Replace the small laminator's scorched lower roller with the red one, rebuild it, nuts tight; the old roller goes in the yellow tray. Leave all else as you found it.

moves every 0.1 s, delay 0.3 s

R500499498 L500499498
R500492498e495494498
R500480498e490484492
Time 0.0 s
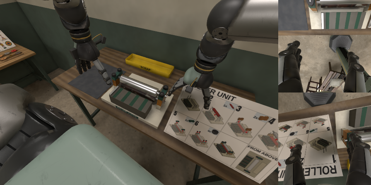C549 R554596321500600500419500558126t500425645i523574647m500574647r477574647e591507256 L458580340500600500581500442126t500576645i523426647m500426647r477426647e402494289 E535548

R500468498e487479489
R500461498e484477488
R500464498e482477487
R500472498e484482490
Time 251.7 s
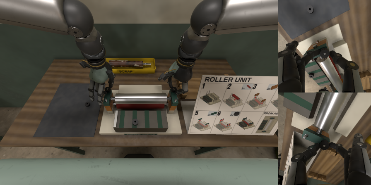C555 R544610325500600499450501587025t500478645i523585643m500520647r477577645e607514294 L468608325500600500550500587026t500523644i523423645m500479647r477422645e406506294 E500555

Rr500514492 Li500483491r500486492
Rt500497500i500510493m500502500r500517489 Lt500502500m500497500r500486492
Ri500509493r500513490 Li500487491r500489493
Ri500508493 Li500491493r500491493
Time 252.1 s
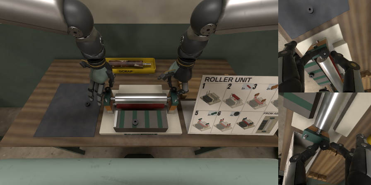C555 R544610325500600499450501587034t500474645i523590639m500525647r477586642e607514294 L468608325500600500550500586034t500527645i523416642m500476647r477417642e406506294 E500555

R500498499r500505496 Li500493494r500491493
Li500496496
R500497499i500504496r500501499 L500497499i500498498
R500494498i500504496 L500494499i500496497e503494497
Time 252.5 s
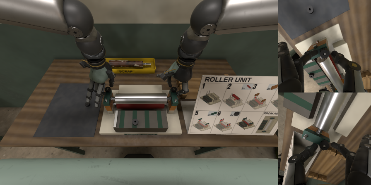C555 R544610325500600499450501587037t500472645i523600632m500526647r477600631e607514294 L468608325500600500550500586037t500528645i523401632m500474647r477403633e406506294 E500555

R499490498501498500500m500501500 L498490499t500501500m500499500e501493495
R498487497501496500500r500503497 L497486498500498500500i500497497
R494487494500491500500 L491486498500495500500
R489488491500484500500e492490499 L484487499500492500500
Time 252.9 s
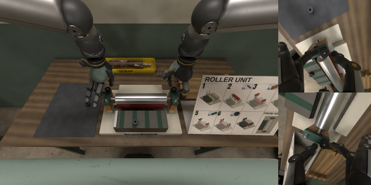C555 R544608325500600499450501587037t500472645i523599632m500526647r477600631e607513293 L467606325500600500550500586037t500528645i523399631m500474647r477397629e406504294 E500555

R484492487500475500500e488489501 L475492499500487500500
R479497483500467500500e485491504 L466498499500482500500
R475502480500460500500r500503497e482493507 L460506499500480500500
R473505478500455500500e479494508 L458515499500480500500
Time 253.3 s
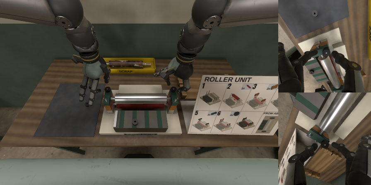C555 R541603323500600500434500575038t500472645i523599632m500527647r477601631e606510292 L462601325500600500542500591038t500529645i523397629m500473647r477397629e402503290 E500555

R472505477500453500500e476494509 L460524499500482501500
R471506476500451500500e474494509 L466532499500486501500
R471506475499450500500e471494509 L473537498500491501500e480533501
R471506476499451501500e470495508 L479540498501495500500
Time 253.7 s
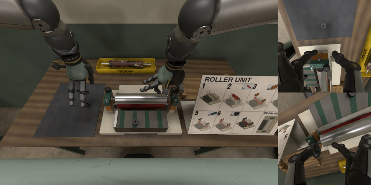C555 R530604314501600500403501523038t500472645i523599632m500527647r477601631e599506294 L445605326501600500513500599038t500529645i523397629m500473647r477397629e390507283 E500555

R470506475500450501500e469495507 L484538498e488529505
R470506475500449501500e466496506 L489532498e492526505
R473505476500452500500e467497504 L494522498e495521505
R474505477500454500500e468497503 L497513499500500501500e498512504
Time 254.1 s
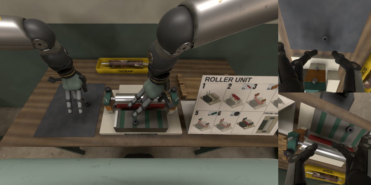C555 R516607304501600500414501449038t500472645i523599632m500527647r477600631e586503298 L434622326500600500501500600038t500529645i523397629m500473647r477397629e381520283 E500555

R478505480500460501500e472497501 L499505500
R482504484499468501500 L501501499
R488502489499478500500
R493501493500486500500
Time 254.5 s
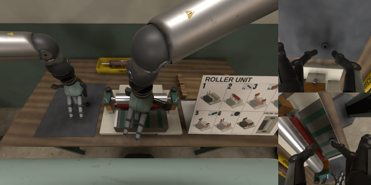C555 R504609294501600501468501405038t500472645i523599632m500527647r477600631e571501300 L431631326500600499501501600038t500529645i523397629m500473647r477397629e379528284 E500555

R497500496500493501500
hold
R501499499500500500500
hold
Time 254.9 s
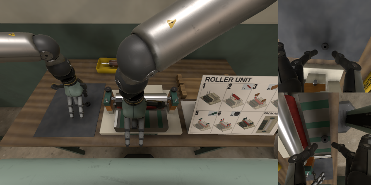C555 R499611290500600500499500400038t500472645i523599632m500527647r477600631e563500300 L431631326500600500501500600038t500529645i523397629m500473647r477397629e379529284 E500555

hold
hold
R501500499
R502500499 L502500499
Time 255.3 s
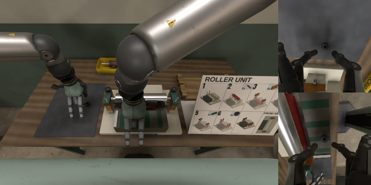C555 R498611290500600500499500400038t500472645i523599632m500527647r477600631e563500300 L431631326500600500501500600038t500529645i523397629m500473647r477397629e379529284 E500555

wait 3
R501499499
hold
hold
R501509499 L501509500e498510503
R501519499 L501518500e498519506
R500521499 L500521499
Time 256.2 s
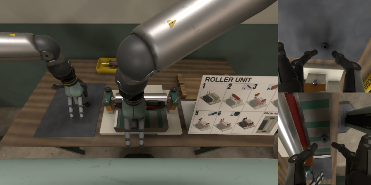C555 R499611290500600500499500400038t500472645i523599632m500527647r477600631e563500300 L431632326500600500501500600038t500529645i523397629m500473647r477397629e379529284 E500555

R500517500t500501500i500503497m500498500r500502498 L500517500t500499500m500502500
R501514499t500505500m500495500 L501515499t500495500m500505500
R502511498t500508500m500491500 L502511498t500492500m500509500e500511503
R501507498t500510500m500495500 L501506498t500489500m500510500
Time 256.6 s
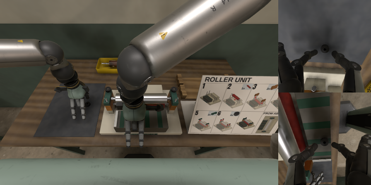C555 R499617290500600500499500400038t500472645i523599632m500527647r477600631e561504303 L431638326500600499501501600038t500529645i523397629m500473647r477397629e379534286 E500555

Rt500504500i500504496m500495500 L500502499t500496499i500501501m500507498r500501501
Rt500499500m500498500 Lt500488496i500505505m500518493r500505504
Rt500506498i500503497m500487496r500502499 Lt500482492i500506505m500529486r500506505
Rt500514495i500500499m500476490r500499501 Lt500480492i500506505m500529486r500506505
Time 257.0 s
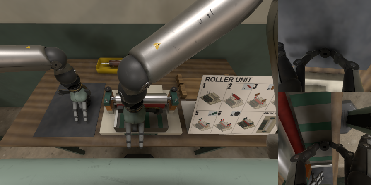C555 R499622290500600500499500400025t500478645i523598633m500521647r477600632e559507305 L431643326500600499501501600025t500523645i523397629m500480647r477397629e379538287 E500555

Rt500521491i500497502m500469484r500495504 L501499499t500480492i500506505r500506505
R501499499i500495503m500472486r500494505 L501498499i500506505r500506505
R501495499t500521491i500496503m500471486r500494505 L501494499i500507505r500507505
R502489499i500498501r500494505 L501489499r500507505
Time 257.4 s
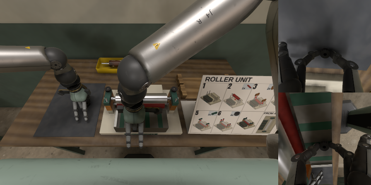C555 R499622290500600500499500400022t500479645i523597634m500518646r477600632e559507305 L431643326500600500501500600020t500521644i523403634m500483645r477403633e379538287 E500555

R502480499r500494504 L501479499r500504503
R503473499i500501499e512482489 L502469499i500504503r500504502
R507468501500499500500r500497502 L502459499i500505503r500501500
R512465504500498500500r500496502 L502452499
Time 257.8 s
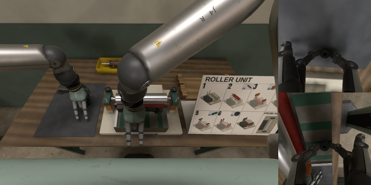C555 R499620290500600500499500400020t500480644i523588640m500517646r477593637e560506304 L431641326500600500501500600020t500520644i523410639m500483645r477410639e378537287 E500555

R521470508500496500500 L502450499500499500500i500501500r500503502e501477490
R529476512500495500500 L504450499500496500500i500501500r500506503e506467490
R536483515500494500500i500504498r500496502 L509453497500491500500i500502501r500505503e511462491
R542489518500493500500r500495502 L515459494500485500500i500504502e513468495
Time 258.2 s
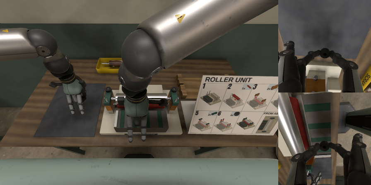C555 R501607291500600500501500400020t500480644i523585643m500517646r477588640e568498298 L431625326500600500501500600020t500520644i523415642m500483645r477413641e377530283 E500555

R546493520500492500500 L524467491499475500500i500504502r500502501e515474500
R546494521500492500500r500496502 L532476488499466500500e520475505
R544495520500493500500r500497502 L538483485500459500500e522479509
R541496518500493500500 L541489484500454500500i500502501r500501500e522486514
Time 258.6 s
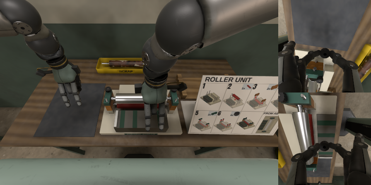C555 R516599298500600500510500400020t500480644i523587641m500517646r477583643e586495292 L435605325500600501487499599020t500520644i523417643m500483645r477418643e380516278 E500555

R534497515500494499500 L542493483500453500500e523491517
R527497512501495499500 L541495484500454500500r500502500e524492518
R518498507501497500500 L534496486500460499500e521494515
R510498504 L527497488500468499500
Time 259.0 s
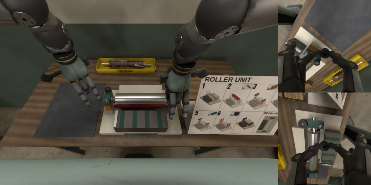C555 R535597307499600500521500402020t500480644i523589640m500517646r477579645e603498284 L450597319500600500434500575020t500520644i523420644m500483645r477420644e388507281 E500555

R504499501500499499500 L518497492500479499500
L510498495500488499500
R499499499
L500500498500499500500
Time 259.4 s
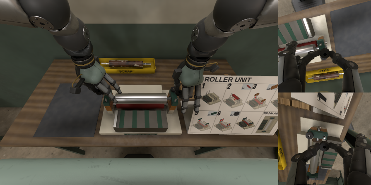C555 R544597311499600500526500403020t500480644i523589640m500517646r477578645e609500280 L465595312500600500403500525020t500520644i523421645m500483645r477422644e397504287 E500555

hold
hold
L500499499
hold
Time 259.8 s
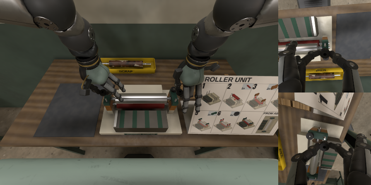C555 R544596311500600500527500404020t500480644i523589640m500517646r477578645e609499281 L468595311500600500401500515020t500520644i523421645m500483645r477422644e399504289 E500555

R499499499
R498499499 L499499499
hold
hold
hold
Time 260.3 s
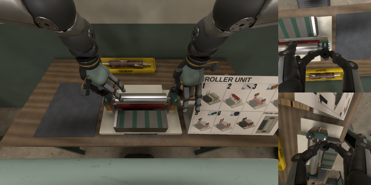C555 R544596312500600500527500404020t500480644i523589640m500517646r477578645e609499281 L468595311500600500401500515020t500520644i523421645m500483645r477422644e399504289 E500555

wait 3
R500508498 L500509499500499500500
R500517498 L500517499
R500519498 L500519499
R500516498 L500515499500500499500
